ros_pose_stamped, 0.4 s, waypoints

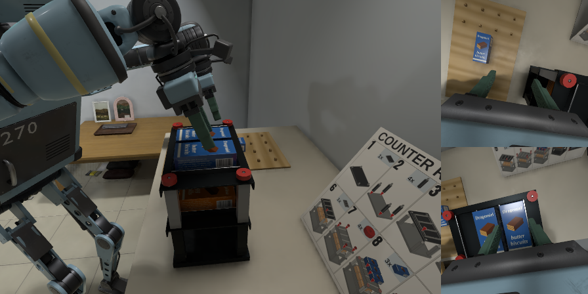R 656 -38 1113, 31 15 -94, 43 -90 0, 58. L 566 243 1052, 26 13 -96, 43 -90 0, 77. Base. Camera 821 -407 1307, -30 82 -48, 94 34 -2
right_pose: {position: {x: 0.6561, y: -0.0375, z: 1.1133}, orientation: {x: -0.960, y: -0.220, z: -0.169, w: 0.039}}
right_gripper: {position: 0.0576}
left_pose: {position: {x: 0.5662, y: 0.2426, z: 1.0522}, orientation: {x: -0.965, y: -0.218, z: -0.142, w: 0.034}}
left_gripper: {position: 0.0767}
base: {forward: 0.0000, left: 0.0000, turn_left: 0.000}

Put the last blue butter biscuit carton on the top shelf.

right_pose: {position: {x: 0.6563, y: -0.0376, z: 1.1148}, orientation: {x: -0.960, y: -0.219, z: -0.170, w: 0.039}}
left_pose: {position: {x: 0.5683, y: 0.3629, z: 0.9480}, orientation: {x: -0.969, y: -0.218, z: -0.109, w: 0.028}}
